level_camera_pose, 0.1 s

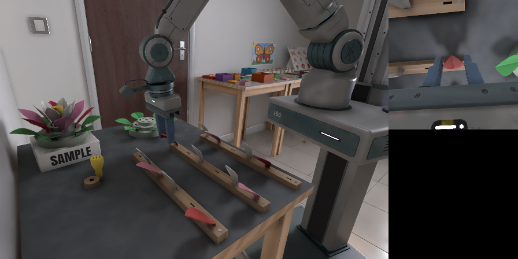R -71 246 567, 8 99 7, -60 0 80, 36. Base. Camera 1080, 1 37 93, 100 -2 0
R482561392508599507440500580036 B500500500

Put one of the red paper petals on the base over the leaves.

R482561392508599506439500580034
